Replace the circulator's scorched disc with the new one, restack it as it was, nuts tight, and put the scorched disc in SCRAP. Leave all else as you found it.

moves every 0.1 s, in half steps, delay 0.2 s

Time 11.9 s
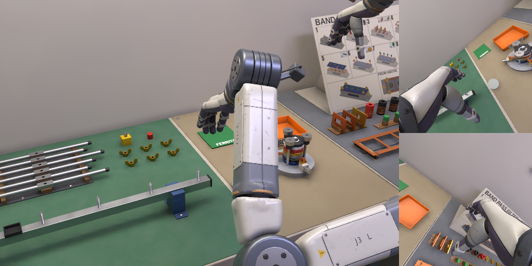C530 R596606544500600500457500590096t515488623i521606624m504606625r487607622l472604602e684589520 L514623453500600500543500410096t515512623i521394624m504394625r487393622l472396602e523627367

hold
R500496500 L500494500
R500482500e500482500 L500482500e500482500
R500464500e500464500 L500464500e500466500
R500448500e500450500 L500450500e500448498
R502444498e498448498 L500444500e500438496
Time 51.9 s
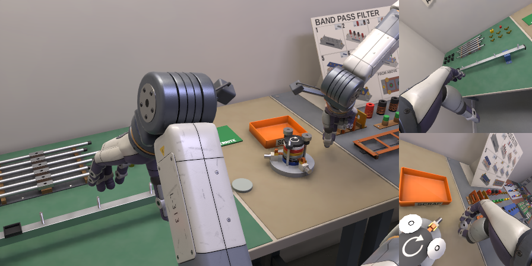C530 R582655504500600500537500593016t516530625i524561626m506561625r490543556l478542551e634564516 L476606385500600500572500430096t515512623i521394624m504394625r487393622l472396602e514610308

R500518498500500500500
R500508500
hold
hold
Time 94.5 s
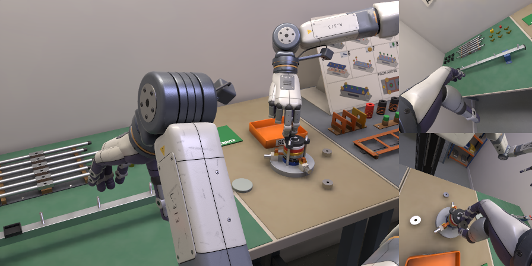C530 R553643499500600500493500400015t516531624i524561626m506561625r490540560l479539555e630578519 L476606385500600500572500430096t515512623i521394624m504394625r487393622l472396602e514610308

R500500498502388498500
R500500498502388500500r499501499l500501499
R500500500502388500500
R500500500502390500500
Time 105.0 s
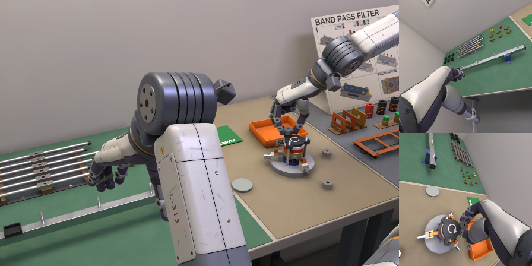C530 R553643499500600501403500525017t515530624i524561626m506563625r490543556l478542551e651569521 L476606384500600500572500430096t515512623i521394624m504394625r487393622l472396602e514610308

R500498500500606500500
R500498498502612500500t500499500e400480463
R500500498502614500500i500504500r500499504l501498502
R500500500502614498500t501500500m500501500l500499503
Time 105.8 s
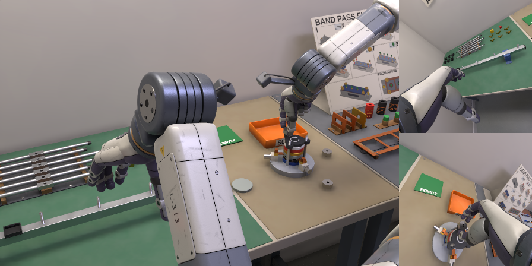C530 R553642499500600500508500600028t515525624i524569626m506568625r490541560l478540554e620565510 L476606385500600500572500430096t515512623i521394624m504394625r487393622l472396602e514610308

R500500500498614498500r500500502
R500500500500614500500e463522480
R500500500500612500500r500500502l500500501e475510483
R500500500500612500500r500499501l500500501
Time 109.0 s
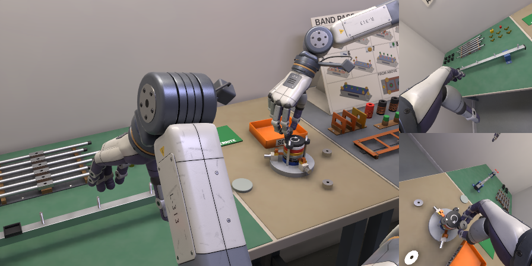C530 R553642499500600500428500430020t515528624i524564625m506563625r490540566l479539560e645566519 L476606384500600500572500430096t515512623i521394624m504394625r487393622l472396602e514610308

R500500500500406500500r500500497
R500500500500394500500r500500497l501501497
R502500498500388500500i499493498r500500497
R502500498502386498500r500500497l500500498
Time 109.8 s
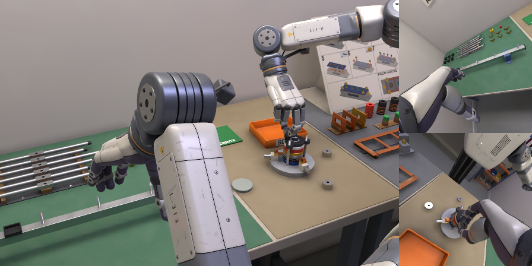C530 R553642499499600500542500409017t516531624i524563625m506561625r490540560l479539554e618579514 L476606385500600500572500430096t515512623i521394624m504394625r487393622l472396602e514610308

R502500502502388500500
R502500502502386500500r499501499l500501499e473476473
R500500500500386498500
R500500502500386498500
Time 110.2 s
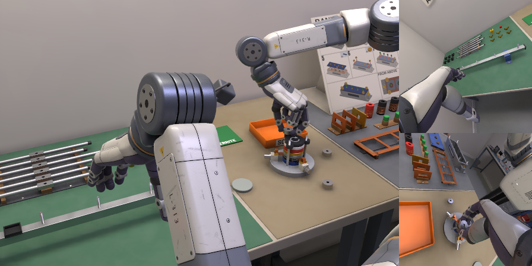C530 R553642499499600500597501474017t515530624i523563625m506561625r491540557l479540552e607579506 L476606384500600500572500430096t515512623i521394624m504394625r487393622l472396602e514610308

R500500502500386500500r500502499l500501499
R502500502500388500500
R500500502500388500500e533462512
R500500502500388500500
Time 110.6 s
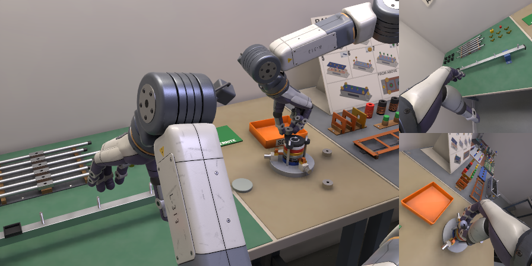C530 R553642499500600500586500551017t515530624i523563625m506561625r490542556l478542551e606573504 L476606384500600500572500430096t515512623i521394624m504394625r487393622l472396602e514610308

R500500502500388500500
R500500502500388500500
R500500502500388500500
R500500500500388500500e586488538
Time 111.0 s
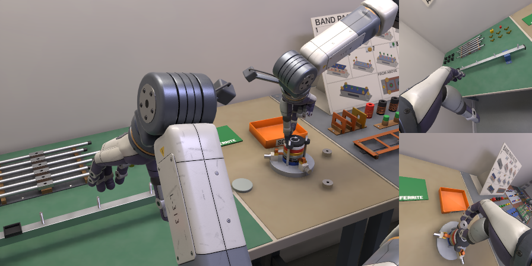C530 R553642499500600500525500597017t515530624i523563625m506561625r490543556l478542551e615566507 L476606384500600500572500430096t515512623i521394624m504394625r487393622l472396602e514610308

R500500500500388500500
R500500500500386500500
R500500500500388500500
R500500500500390500500e593520529
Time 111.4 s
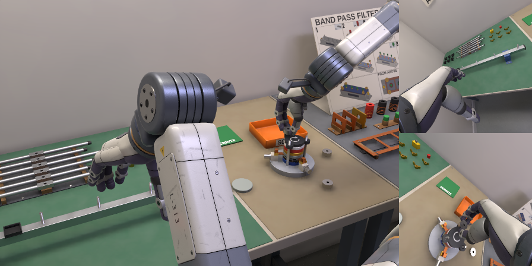C530 R553642499501600500457500590016t515530624i523563625m506561625r490543556l478542551e631564515 L476606385500600500572500430096t515512623i521394624m504394625r487393622l472396602e514610308

R500500500498402502500
R500500500498422502500
R500500500498454502500
hold
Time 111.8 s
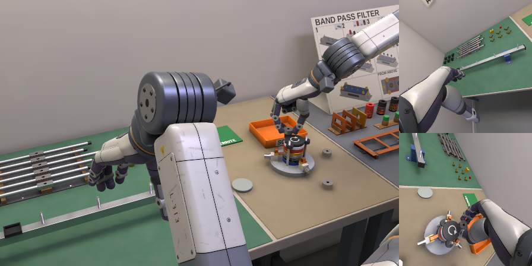C530 R553642499500600501405500531016t516530624i523563625m506561625r490543556l478542551e649568520 L476606385500600500572500430096t515512623i521394624m504394625r487393622l472396602e514610308

R498500500500496500500
hold
Ri499493498m500494498
hold
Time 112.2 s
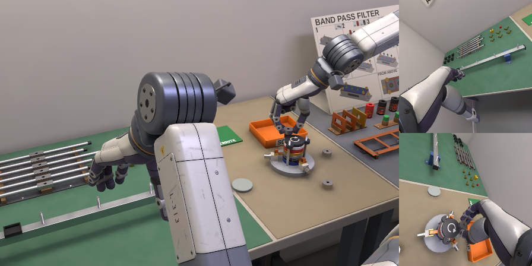C530 R553642499500600501402500517016t516530624i523563625m506561625r490543556l478542551e653569521 L476606385500600500572500430096t515512623i521394624m504394625r487393622l472396602e514610308

R500498500500506500500t500507498i500497499m500497499
R500498500500518500500t500501500i500501500m499500500
R500498498500538500500t500498500i500502500m500502500e480484493
R500498498500562498500t500496500i500504500m500504500
R500498498500584498500i500504500
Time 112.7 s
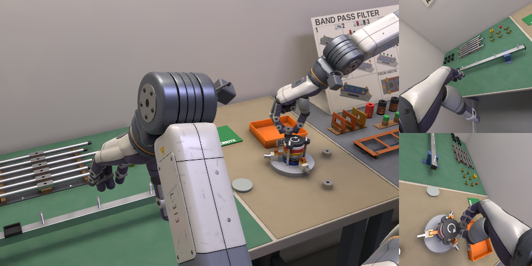C530 R553642499500600500403500523018t515530624i524563625m506562625r490543556l478542551e652569521 L476606385500600500572500430096t515512623i521394624m504394625r487393622l472396602e514610308

R498498500500602500500i500502500
R498500500500610500500i500501500e405478467
R498500500500614500500m500503500r500499501l500499501
R500500500502616498500i500501500r500497503l500500503
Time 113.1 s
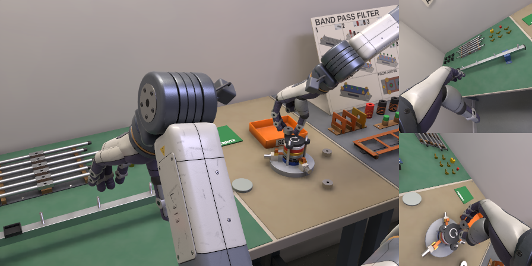C530 R553642499500600500428500569025t515526624i524567625m506566625r490543556l478542551e641566518 L476606385500600500572500430096t515512623i521394624m504394625r487393622l472396602e514610308

R500500500502616498500r500498506l500499504
R500502500500614498500r500499504l501498506e416512460
R500502500500614498500r500500503
R502500498500614498500r500500502l500499502
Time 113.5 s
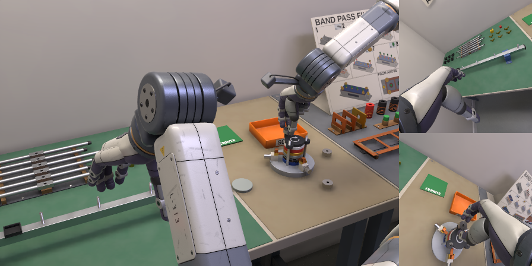C530 R553642499500600500499500600027t515526624i524568625m506568625r490540559l478542553e622564511 L476606384500600500572500430096t515512623i521394624m504394625r487393622l472396602e514610308

R500500498500614500500r500500502l500500502
R500500500500614500500r500500502
R500502502498614500500r500500502e471532489
R500502502498614500500r500500502
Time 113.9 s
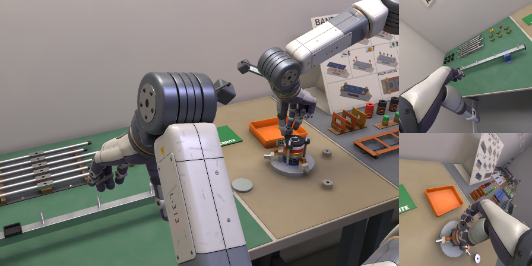C530 R553642499500600500570500571028t515526624i524568625m506568625r490540563l478540558e609569505 L476606385500600500572500430096t515512623i521394624m504394625r487393622l472396602e514610308

R500500500500614500500r500500502l501499501
R502500500500614500500
R502500500500612500500t500499500
R502502502500614500500
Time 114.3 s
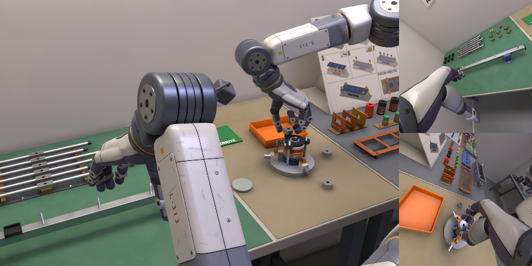C530 R553642499500600499600500499028t515526624i524568625m506568625r490540565l478539559e605576504 L476606385500600500572500430096t515512623i521394624m504394625r487393622l472396602e514610308

R500500502500614500500e548504536
R500500500500612500500
R500498500500612500500
R502500500500612502500
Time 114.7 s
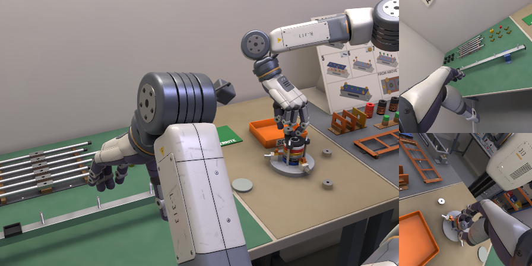C530 R553642499500600500570500428028t515525624i524568625m506568625r490540566l479539560e611579510 L476606385500600500572500430096t515512623i521394624m504394625r487393622l472396602e514610308

R502500500500614502500
R502500500500616502500e603468531
R502500500500614502500
R502500498500604502500
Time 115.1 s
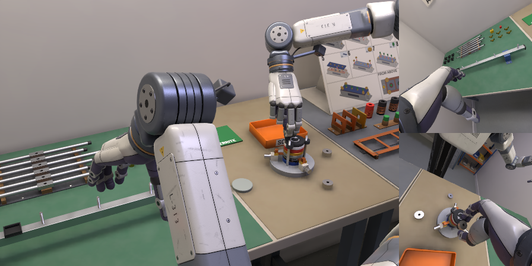C530 R553642499500600500499500400028t515525624i524568625m506568625r490540566l479539560e628577518 L476606385500600500572500430096t515512623i521394624m504394625r487393622l472396602e514610308

R502502498500590502500
R500502498500562502500
R500500498500530502500
R500500500
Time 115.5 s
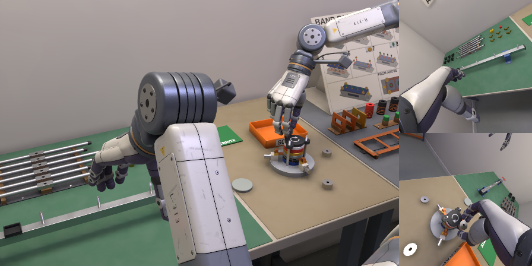C530 R553642499500600500432500426028t515525624i524568625m506568625r490540566l479539560e644569520 L476606385500600500572500430096t515512623i521394624m504394625r487393622l472396602e514610308

hold
hold
Rt500504500i500496500m500495500
R500502500500498500500
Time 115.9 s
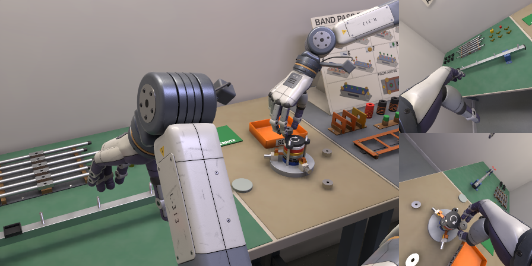C530 R553642499499600500423499436028t515525624i524568625m506568625r490540566l479539560e647566520 L476606385500600500572500430096t515512623i521394624m504394625r487393622l472396602e514610308

R500502500500496500500i500496500m500495499
Rt500503500i500496500m500494499
R500500500500496500500t500503500i500496500m500495500
R500500500502496500500t500501500i500501500m500501500
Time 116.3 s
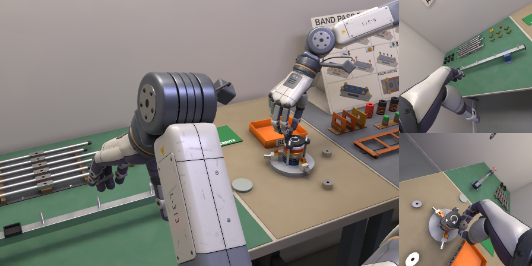C530 R553642499499600500424499435021t515528624i524564625m506564625r490540566l479539560e646567520 L476606385500600500572500430096t515512623i521394624m504394625r487393622l472396602e514610308

R502500500500488500500t500504499i499498499m500499499l500500499
R502502500500474500500t501509497i499496498m500496497r500500497l500500498
R500502500500450500500t501513496i499493498m499493497l501500497
R500500500500426498500r500500497
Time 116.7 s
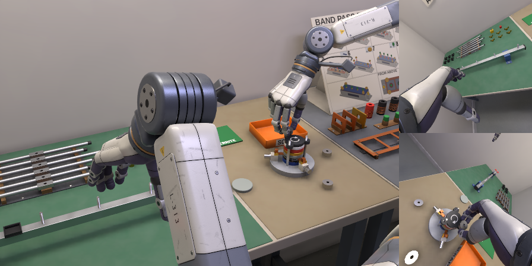C530 R553642499499600500428500430019t515529624i524564625m506563625r490540566l479539559e646567520 L476606384500600500572500430096t515512623i521394624m504394625r487393622l472396602e514610308

R500500500500406498500t500511497m500493498r500500497l501501497
R500500500500394500500t499506498i499496499m500495498r500500497
R500500500500388500500l500500498e401526471
R500500500500388500500t499508498r500500497l500500498
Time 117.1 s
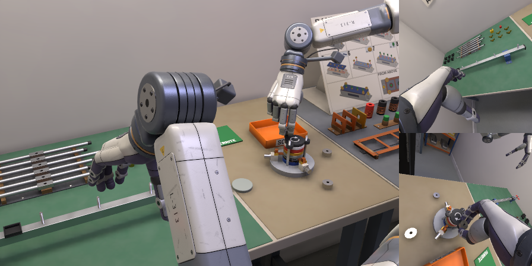C530 R553643499500600500474500403016t516531623i524563625m506562625r490540562l479539556e637575520 L476606385500600500572500430096t515512623i521394624m504394625r487393622l472396602e514610308

R500500500500386500500t500510498i499495499m500494498l500500498
R500500500502388498500t500512497i499494499r500501497l500501498
R500500500502386498500l500501498
R502500500502386498500t499511497e442490457
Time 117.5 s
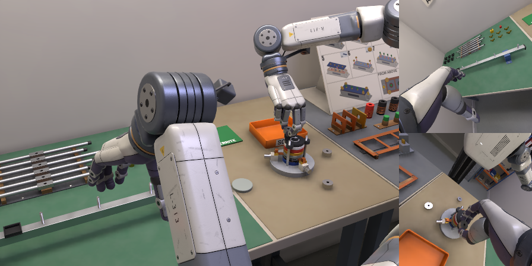C530 R553642499499600499550500413017t516530624i523562625m506562625r491540559l479540553e618580514 L476606385500600500572500430096t515512623i521394624m504394625r487393622l472396602e514610308

R502500500502386500500r499501499l500501499
R502500500502388500500
R500500500502386500500
R500500500502386500500t499512496r500502499l500501499e499466488
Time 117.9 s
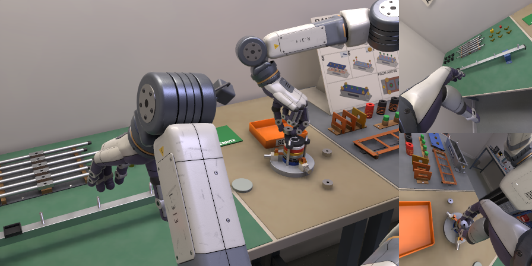C530 R553642499499600499597500474016t516530624i523562625m506562625r490541557l479541552e607579506 L476606385500600500572500430096t515512623i521394624m504394625r487393622l472396602e514610308

R500500500500386500500
R500500500500386500500
R500500500500388500500
R502500500500388500500
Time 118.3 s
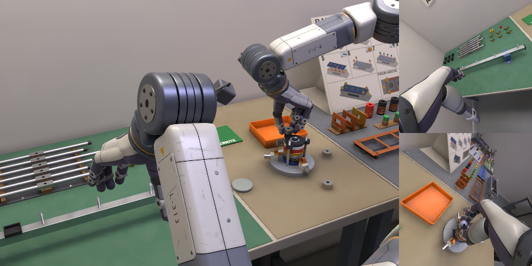C530 R553642499500600499586500550016t516530624i523562625m506562625r490543556l478542551e606573504 L476606384500600500572500430096t515512623i521394624m504394625r487393622l472396602e514610308

R502500500500388500500e555466525
R502500500500388500500
R502500500500388500500
R502500500500388500500
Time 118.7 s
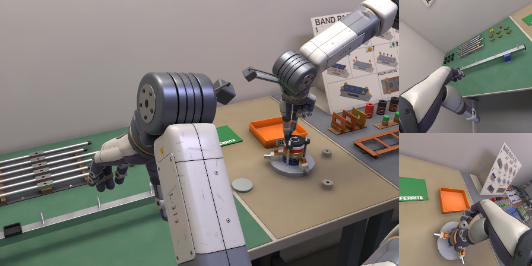C530 R553642499500600500525500597016t515530624i523562625m506562625r490543556l478542551e615567508 L476606385500600500572500430096t515512623i521394624m504394625r487393622l472396602e514610308

R502500500500388500500
R502500502500388500500t498511497e600506537
R502500502498388500500
R502500502498392500500
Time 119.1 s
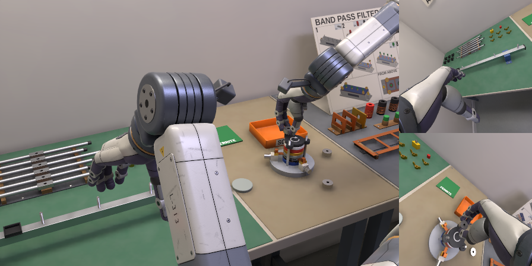C530 R553642499501600500458500591016t515531623i523562625m506562625r490543556l478542551e631565515 L476606385500600500572500430096t515512623i521394624m504394625r487393622l472396602e514610308

R502500502498404502500
R500500502498422502500
R500498502498454502500e526504503
R500496504
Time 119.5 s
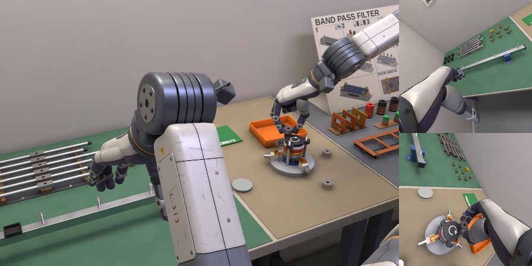C530 R553642498501600501405500531016t513531623i523562625m506563625r490543556l478542551e649568521 L476606385500600500572500430096t515512623i521394624m504394625r487393622l472396602e514610308

R500496502t501508498i499496498
Rt501506499i500497499m501495498
hold
hold
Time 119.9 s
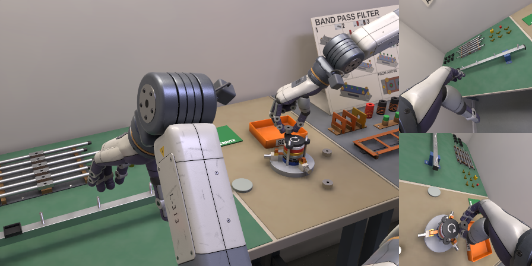C530 R553642498500600500402500518017t513530624i523562625m506563625r490543556l478542551e652568521 L476606384500600500572500430096t515512623i521394624m504394625r487393622l472396602e514610308

R500490500t501508498
R500478500
R500462500
R496454492500506500500
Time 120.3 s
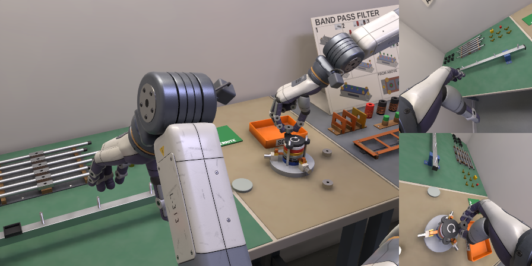C530 R553641499500600500402500519017t514530624i524562625m507562625r490543556l478542551e653568521 L476606385500600500572500430096t515512623i521394624m504394625r487393622l472396602e514610308

R486466465500530498500e466486492
R475492437500554498500e421484484
R464522416500572500500
R458544412500580500500t501510497i499496498m499494497
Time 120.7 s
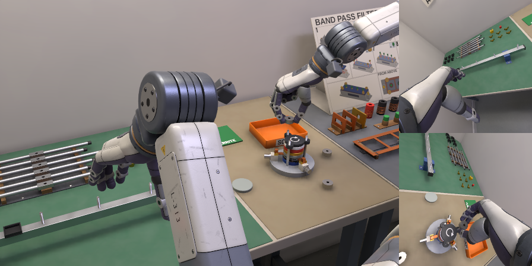C530 R552634495501600500405501531017t514530624i524562625m507562625r490543556l478542551e651565520 L476606385500600500572500430096t515512623i521394624m504394625r487393622l472396602e514610308

R459558406500584500500t502511497i499495498
R460562408500582502500t502512496m499493497
R466568418502574502500t502512497
R471574431500562500500m500494498
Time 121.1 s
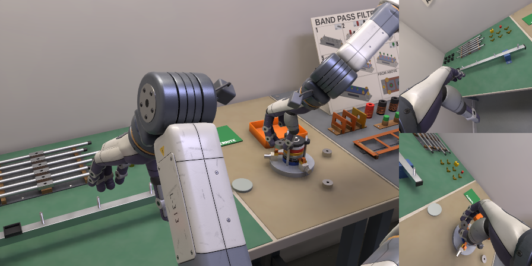C530 R544643477501600500435501576016t515530624i524562625m506562625r490543556l478542551e623563511 L476606385500600500572500430096t515512623i521394624m504394625r487393622l472396602e514610308

R480574453500542500500t501511497
R491564478500520500500
R498546494
R502530500t500507498i499497499m500496498
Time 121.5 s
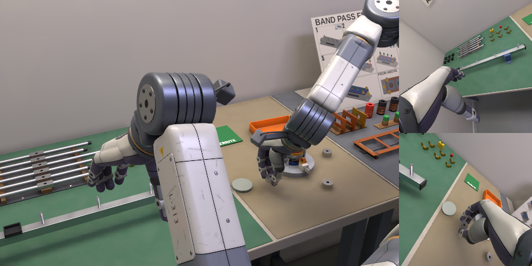C530 R539655465500600500466500594016t515531624i524562625m506562625r490543556l478542551e599573497 L475606384500600500572500430096t515512623i521394624m504394625r487393622l472396602e514610308

R500514500
hold
hold
hold
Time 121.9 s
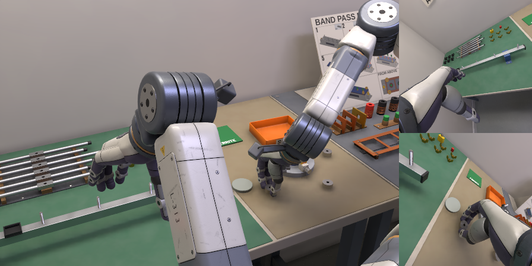C530 R539662464500600500468500595017t515530624i524562625m506562625r490543556l478542551e596577495 L476606385500600500572500430096t515512623i521394624m504394625r487393622l472396602e514610308

hold
Rt500504499i499498500m500498499
R500498500500502500500t500501500i500499500m500499500
Rt500498500i500502500m500502500
R500498500t500496500i500504500m500504500
hold
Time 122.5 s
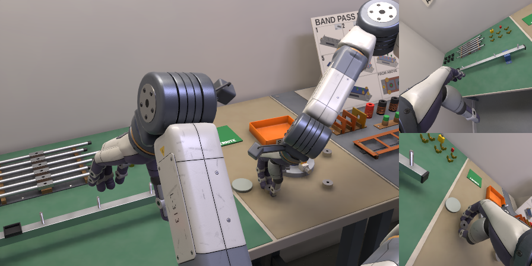C530 R539662464500600500469500595018t515530624i524563625m506563625r490543556l478542551e596577495 L476606385500600500572500430096t515512623i521394624m504394625r487393622l472396602e514610308

Rt500498500
Rt500499500i500502500m500502500r500498503l500498504
R500492500r500498506l500499503
R500478500r500499504l501498506e506480498
